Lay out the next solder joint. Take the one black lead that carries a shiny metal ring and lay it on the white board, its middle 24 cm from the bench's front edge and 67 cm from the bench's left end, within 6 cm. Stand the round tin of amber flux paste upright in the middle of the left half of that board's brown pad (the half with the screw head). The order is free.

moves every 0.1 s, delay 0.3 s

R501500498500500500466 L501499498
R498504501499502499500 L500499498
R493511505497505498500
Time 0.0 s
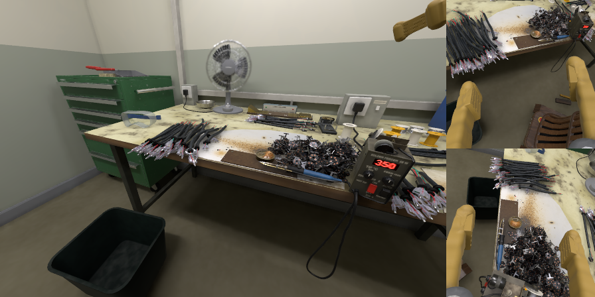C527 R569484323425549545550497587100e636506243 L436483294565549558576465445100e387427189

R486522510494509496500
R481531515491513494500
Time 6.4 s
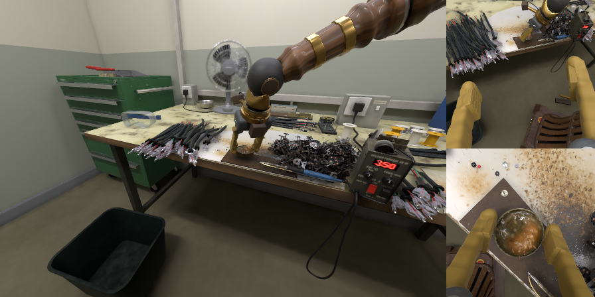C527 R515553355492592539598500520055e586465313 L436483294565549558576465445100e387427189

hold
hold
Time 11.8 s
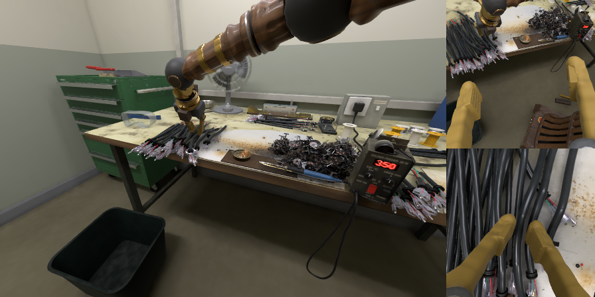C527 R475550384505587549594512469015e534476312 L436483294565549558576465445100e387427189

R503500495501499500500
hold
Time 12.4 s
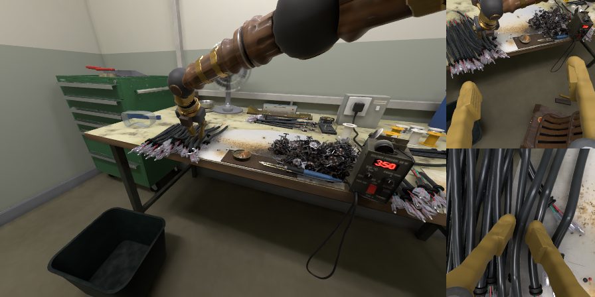C527 R475554386505587550595512470014e530481310 L436483294565549558576465445100e387427189

hold
R504497494500500500486
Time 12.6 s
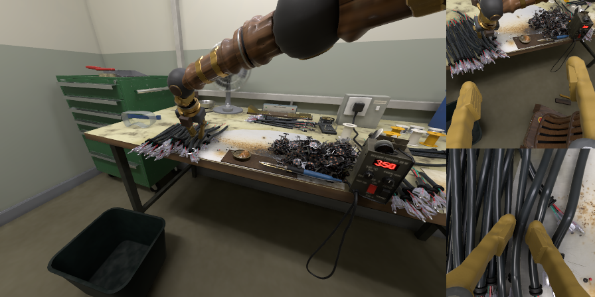C527 R475554386505587550595512470015e530481310 L436483294565549558576465445100e387427189

hold
hold
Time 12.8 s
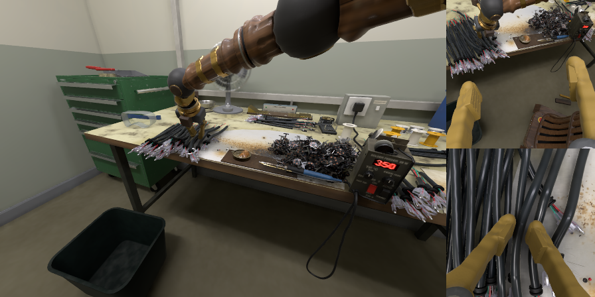C527 R475554386505587550595512470015e530481310 L436483294565549558576465445100e387427189

hold
R503493494
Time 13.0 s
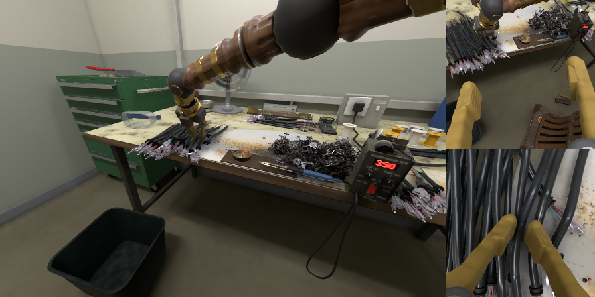C527 R475554386505587550595512470010e530481310 L436483294565549558576465445100e387427189

R503485494
R503475494
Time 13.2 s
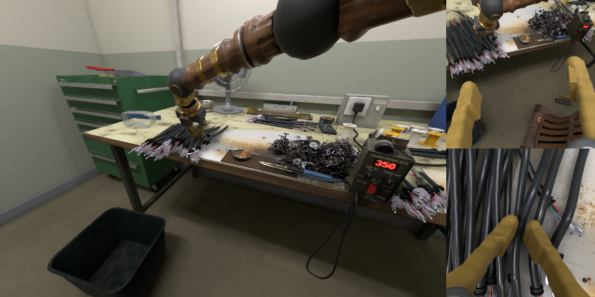C527 R475554386505587550595512470009e530481310 L436483294565549558576465445100e387427189

R503467494
R503465495
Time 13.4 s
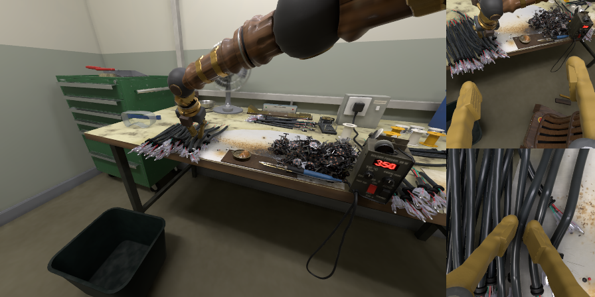C527 R475553386505587550595512470009e530481310 L436483294565549558576465445100e387427189

R503469494
R503477495
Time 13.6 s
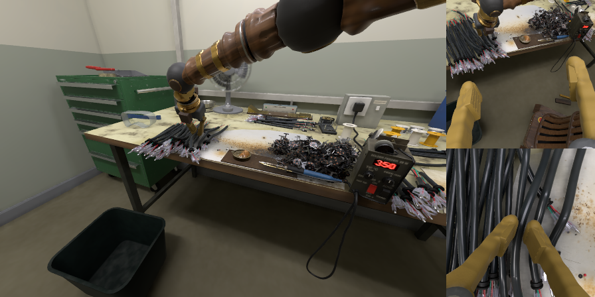C527 R475550386505587550595512470009e531479311 L436483294565549558576465445100e387427189

R503486495
hold
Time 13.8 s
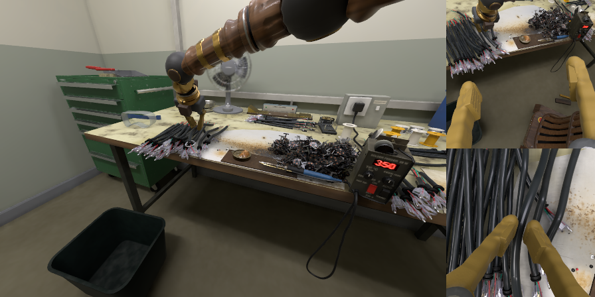C527 R475544386505587550595512470009e532476312 L436483294565549558576465445100e387427189

hold
hold
